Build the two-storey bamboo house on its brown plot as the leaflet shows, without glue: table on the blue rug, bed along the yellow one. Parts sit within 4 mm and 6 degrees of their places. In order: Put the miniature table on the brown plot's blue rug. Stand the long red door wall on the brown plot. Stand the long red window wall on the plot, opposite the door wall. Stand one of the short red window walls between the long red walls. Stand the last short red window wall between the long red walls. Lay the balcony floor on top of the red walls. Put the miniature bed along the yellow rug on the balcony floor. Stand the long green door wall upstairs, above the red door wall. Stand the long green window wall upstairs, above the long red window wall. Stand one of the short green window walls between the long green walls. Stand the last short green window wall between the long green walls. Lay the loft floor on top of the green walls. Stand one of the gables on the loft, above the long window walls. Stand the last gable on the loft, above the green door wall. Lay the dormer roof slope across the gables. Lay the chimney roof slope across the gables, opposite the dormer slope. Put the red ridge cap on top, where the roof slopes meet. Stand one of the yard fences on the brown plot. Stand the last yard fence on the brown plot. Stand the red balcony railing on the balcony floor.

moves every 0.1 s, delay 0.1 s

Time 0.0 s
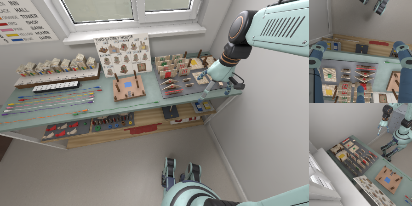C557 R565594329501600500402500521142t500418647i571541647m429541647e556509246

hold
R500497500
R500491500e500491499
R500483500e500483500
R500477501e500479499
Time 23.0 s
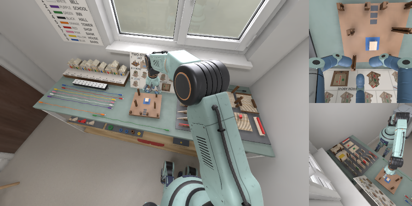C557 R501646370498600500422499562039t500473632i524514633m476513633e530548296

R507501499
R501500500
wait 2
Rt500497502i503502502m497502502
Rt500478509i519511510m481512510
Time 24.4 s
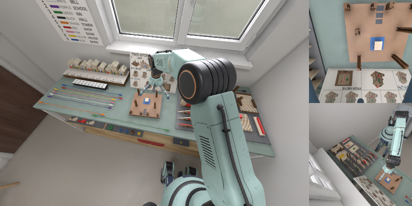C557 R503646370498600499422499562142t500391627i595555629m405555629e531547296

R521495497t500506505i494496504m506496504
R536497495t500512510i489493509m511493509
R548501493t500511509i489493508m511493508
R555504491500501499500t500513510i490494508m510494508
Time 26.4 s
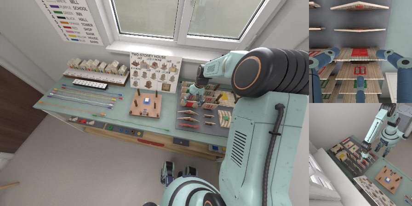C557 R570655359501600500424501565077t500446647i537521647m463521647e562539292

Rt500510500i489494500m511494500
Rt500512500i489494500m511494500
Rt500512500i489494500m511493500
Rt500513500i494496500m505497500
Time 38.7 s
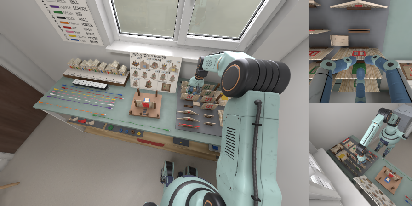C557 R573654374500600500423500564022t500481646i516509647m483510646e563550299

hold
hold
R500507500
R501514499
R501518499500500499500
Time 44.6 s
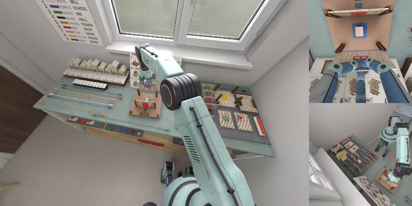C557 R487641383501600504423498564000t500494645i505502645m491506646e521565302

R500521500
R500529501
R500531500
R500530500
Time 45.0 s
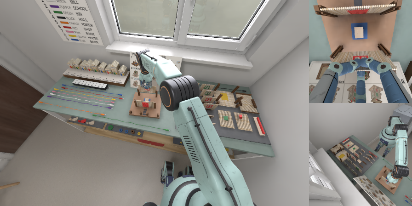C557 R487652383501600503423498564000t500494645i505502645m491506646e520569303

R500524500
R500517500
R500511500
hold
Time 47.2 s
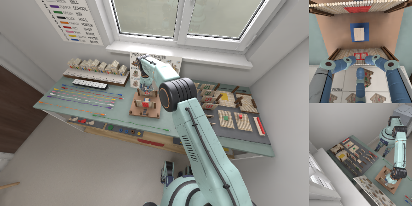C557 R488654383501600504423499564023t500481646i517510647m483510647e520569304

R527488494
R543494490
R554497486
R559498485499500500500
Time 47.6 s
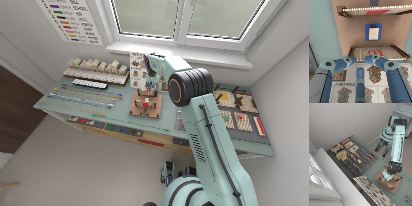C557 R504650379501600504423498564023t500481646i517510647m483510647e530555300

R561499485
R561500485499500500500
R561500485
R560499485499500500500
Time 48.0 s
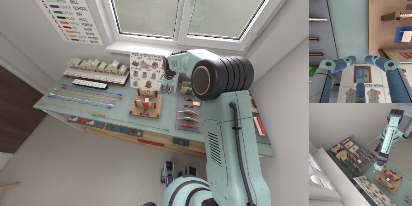C557 R531650372501600503423498564023t500481646i517510647m483510647e544544296

R560499485
R560500485
R561500485
R561500486499500499500
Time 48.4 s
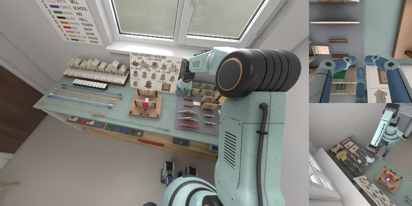C557 R557650365500600503423499564023t500481646i517510647m483510647e556539292

R560500486
R559501485499500500500
R559500485
R560501485499500500500
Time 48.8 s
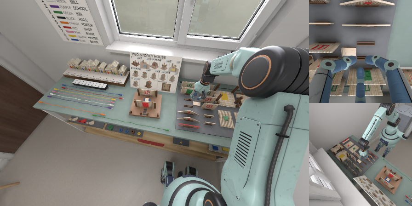C557 R583650359500600502423499564023t500481646i517510647m483510647e567537289

R556503487
R550505488499500499500
R537507491
R524508494
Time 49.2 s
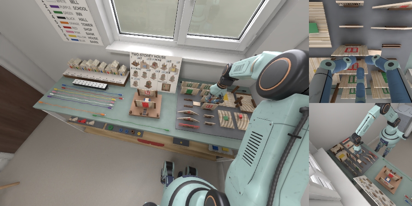C557 R604652353500600500423500564023t500481646i517510647m483509647e577539288

R512506497
hold
hold
hold
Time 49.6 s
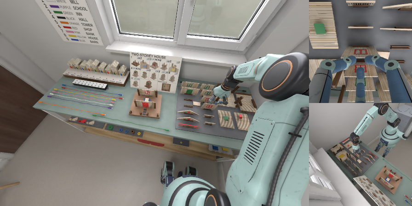C557 R607654353501600500423500564023t500481646i517510647m483509647e579540288

hold
R500507499
R499514498
R499519497
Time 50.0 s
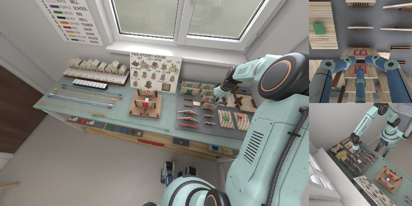C557 R607657352501600500423500564023t500481646i517510647m483509647e579541289

R499520498
R500518499
R500515500
R500508500
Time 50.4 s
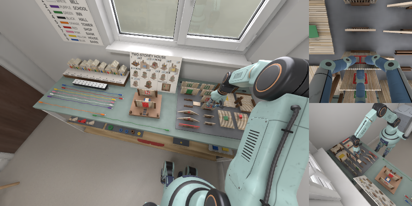C557 R607664352501600500423500564023t500481646i517510647m483509647e580545292

hold
hold
Rt500505500i496497500m505497500
hold
Rt500505500i495497500m505497500
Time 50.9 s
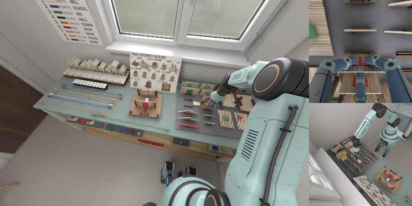C557 R607665352501600500423500564018t500483646i515508647m485508647e580545292

Rt500505500i495498500m505497500
Rt500505500i495498500m505497500
Rt500505500i495497500m505497500
Rt500505500i499499500m501500499
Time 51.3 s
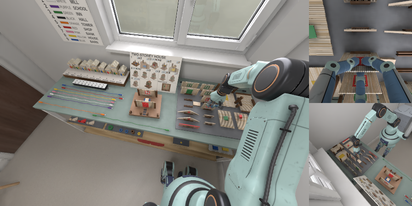C557 R607665352501600500423500564007t500489647i510506647m490506648e580545292

Rt500506499
Rt500502499i497499499m505497498
Rt500508495i487493492m517490491
Rt500515490i478487484m526484482
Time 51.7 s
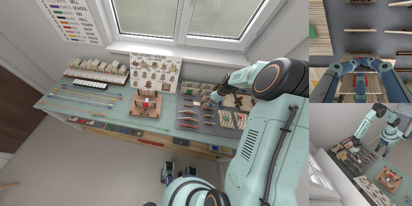C557 R607665352501600500423500564004t500492647i508504647m490507648e580545292

Rt500521486i473486479m531481475
Rm530482476
Ri475487480
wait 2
R500490500
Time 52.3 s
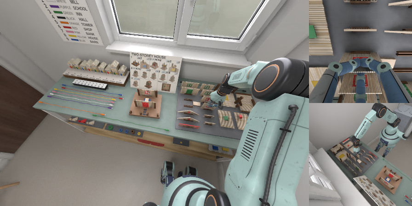C557 R607665352501600501423500564000t500493646i505502645m491506647e580545292

R499479501
R497466501
R493457501
R482452503500501500500
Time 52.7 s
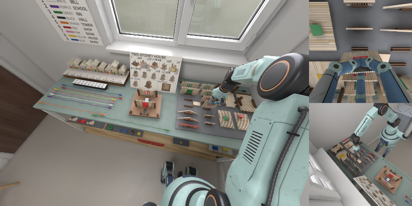C557 R606652352501600501423500564000t500493646i506501645m492506647e577538287

R469453505500504500500
R456463506500512500500
R448474507499521501500
R443485508499523501500
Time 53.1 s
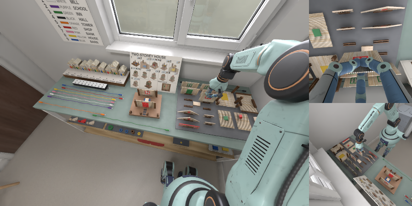C557 R588635355501600501436500577000t500493646i506501645m492506647e568529282

R441493509500521501500
R440497509500520501500
R440499509500520500500
R439500509500519500500
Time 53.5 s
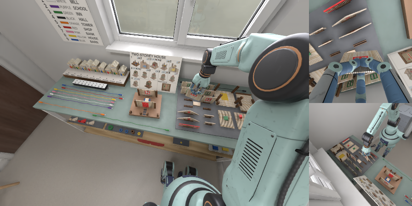C557 R562633359501600501462500593000t500493646i506501645m492506647e557529282

R439500509500519501500
R439500508500519501500
R440500508500519501500
R440500509500519501500
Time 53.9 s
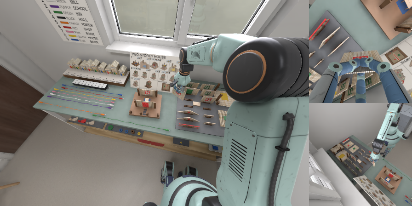C557 R536633362501600500490500599000t500493646i506501645m492506647e547531286

R440501509500519501500
R439500509500519500500
R440500508500519500500
R440500508501519501500
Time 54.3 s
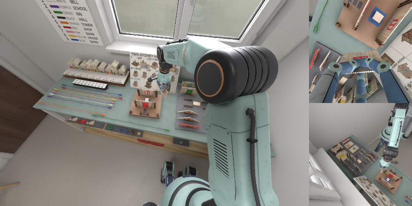C557 R509633366502600500518500598000t500493646i506501645m492506647e535539290

R440500509501519501500
R440501509500521500500
R441502508500522500500
R444504508501520501500
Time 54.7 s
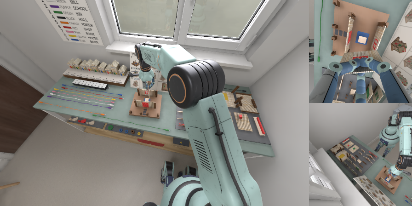C557 R483633370502600500548500588000t500493646i506501645m492506647e521551295

R451505507501517501500
R463507505500510500500
R476509504
R488506502
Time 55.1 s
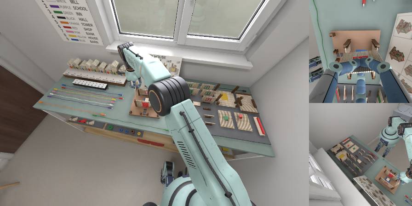C557 R467636372502600500561499579000t500493646i506501645m492506647e510568298

R496502501501500501500
R500500500
hold
hold
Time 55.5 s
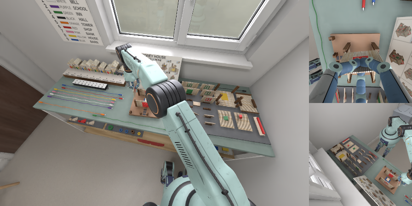C557 R465637373501600500561499579000t500493646i506501645m492506647e509568298

R500503501500503498500
R500506501501506496500
R500509501501506496500
R500508501500504497500
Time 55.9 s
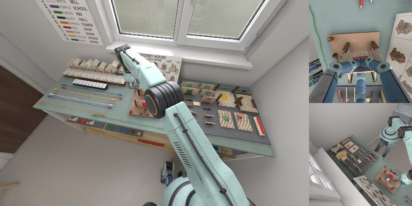C557 R466639373505600501566496575000t500493646i506501645m492506647e508571298

R500509500500502499500
R500508500
R501505500
hold
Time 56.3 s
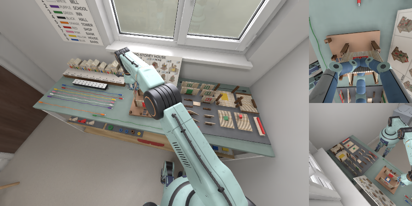C557 R466642373506600501568495573000t500493646i506501645m492506647e507573299

hold
hold
R500509500
R500520500
R500529500
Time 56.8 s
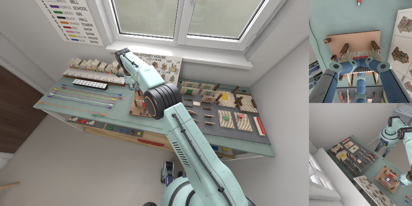C557 R466645373506600501568495574000t500493646i506501645m492506647e507574299

R500532500
R500529500501500500500
R500524500
R500517500
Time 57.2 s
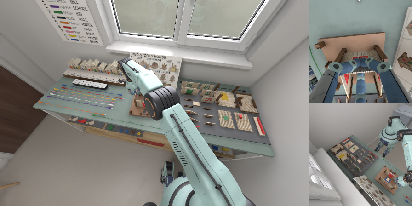C557 R466657373506600501568495574000t500493646i506501645m492506647e507578300

R500511501
hold
R500502500
hold
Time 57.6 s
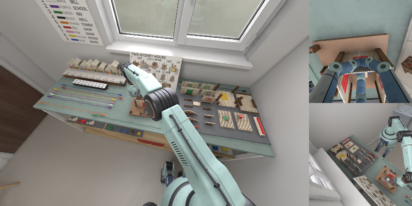C557 R466662373506600502568495573000t500493646i506501645m492506647e507580300

hold
Rt500516491i480491486m522486484
Rt500505497i493497496m508495495
Rt500499500i501500500m499500500
Rt500497500i503501500m498501500
Rt500496500i504503500m496502500
Rt500492500i508506501m492504499
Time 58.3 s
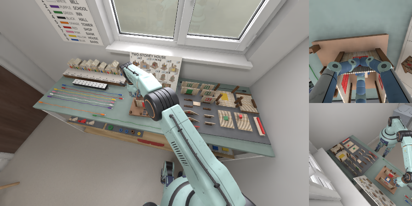C557 R466662373506600502568495574005t500490646i509502645m489507648e507579300

Rt500492500i508507501m493503499
Ri505505501m496502499
hold
Ri501501500m500499500
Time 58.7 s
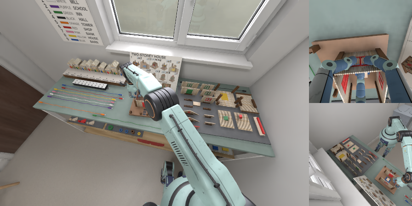C557 R466662373506600502568495574022t500481646i516509646m483510647e507579300

R499498500
R499489500
R500480500
R502475500
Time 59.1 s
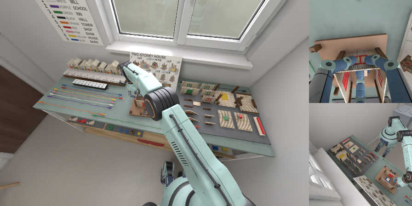C557 R466657373506600502568495574022t500481646i516509646m483509647e507577300

R505475500
R519482500500502500500
R536489500500505500500
R551493499499514501500
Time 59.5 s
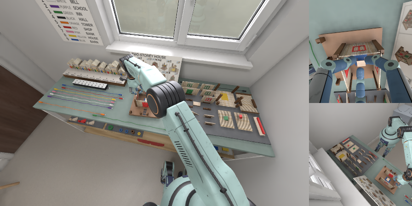C557 R474649373506600502570494571022t500481646i517509646m483509647e513566299

R559495499499522501500
R561497499500523501500
R561499499500521500500
R562499499500520500500
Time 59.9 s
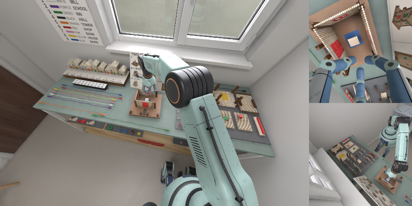C557 R500648373504600500589496545022t500481646i517509646m483509647e527552298

R562499499500519500500
R561499499500519501500
R561500499500518501500
R562500499500518500500
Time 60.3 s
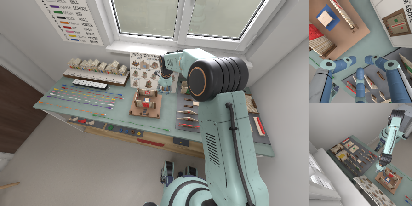C557 R527648372503600499598498518022t500481646i517509646m483509647e541546297

R562499499500519500500
R562499500500519500500
R561500499500518500500
R562500499500518500500
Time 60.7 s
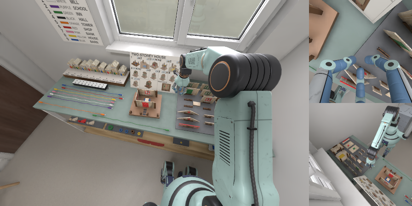C557 R554648371501600499600499490022t500481646i517509646m483509647e554543296

R562499499500519500500
R562500499501519500500
R562500500501519500500
R561501499501521500500
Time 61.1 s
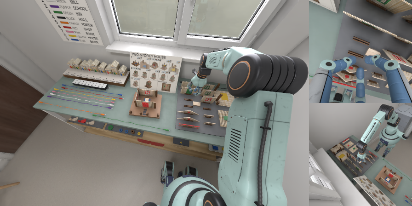C557 R581648371500600499593500462022t500481646i517509646m483509647e566545296

R559503499501522500500
R555506499500519499500
R549509499500515499500
R534513500
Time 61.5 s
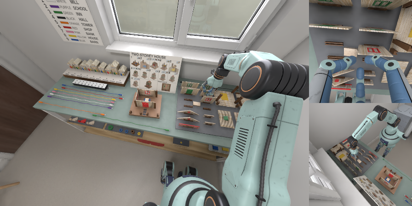C557 R604650370500600500578500438022t500481646i517509646m483509647e578551296

R521515500
R509509500
R502503500500501500500
hold
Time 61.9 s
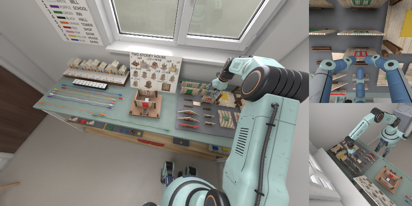C557 R610654370500600500577500436022t500481646i517509646m483509647e581554297

hold
R500507499501500499500
R501514498
R501519498
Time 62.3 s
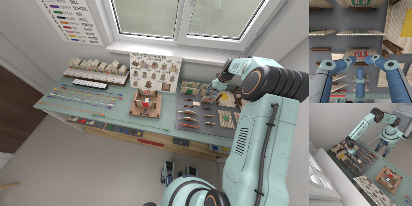C557 R610657370501600501577500436022t500481646i517509646m483509647e581555298

R501520499
R500519499
R500515500
R500508500
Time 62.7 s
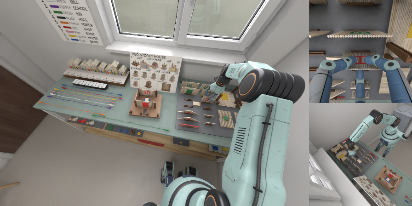C557 R611665369501600501577500436022t500481646i517509646m483509647e582559299

hold
hold
Rt500504500i496498500m505498500
hold
Rt500504500i496498500m505497500
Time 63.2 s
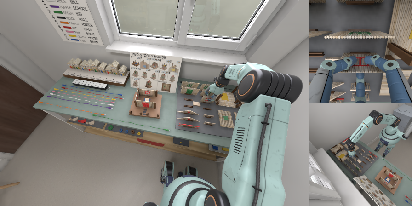C557 R611665370501600501577500436016t500484646i514508646m486508647e582559300

Rt500504500i496498500m505497500
Rt500504500i496498500m505497500
Rt500504500i496498500m505497499
Rt500499500i495498500m501499499
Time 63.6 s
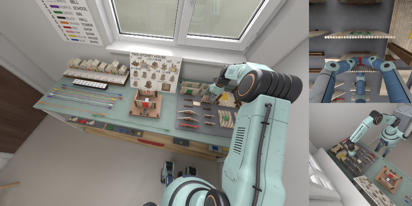C557 R611665370501600501577500436008t500488647i511506647m490506648e582559300

Rt500499500i495497500
Ri494497500
Rt500505498i494497496m508496496
Rt500513493i484492488m518490489
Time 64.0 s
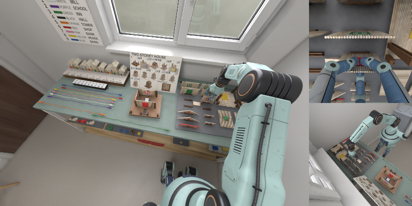C557 R611665370501600501577500436005t500488646i507503647m489505647e582559300

Rt500520488i476488480m527485480
Rt500519488i475488480m528484478
Ri476489481
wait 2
R500492500
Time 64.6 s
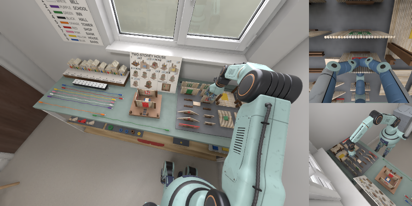C557 R611665369501600501577500436000t500492644i505501645m491505646e582559300

R497483500
R487480500
R474483500500497499500
R461485499500486499500i476488480
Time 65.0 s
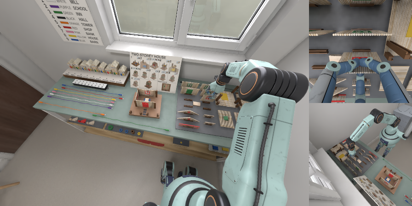C557 R607659370501600501577500436000t500492644i505501645m491505646e578553298

R452485499500475500500
R447485499499471500500
R443486499499471500500
R442487498499473500500
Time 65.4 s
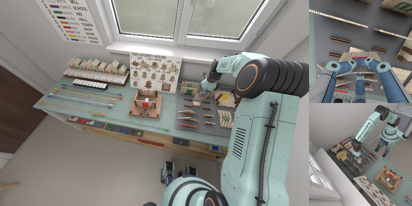C557 R586652369502600501594499467000t500492644i505501645m491504646e567545295

R442487498499474501500
R443487499499475501500
R442487499500475500500
R442487499500475500500
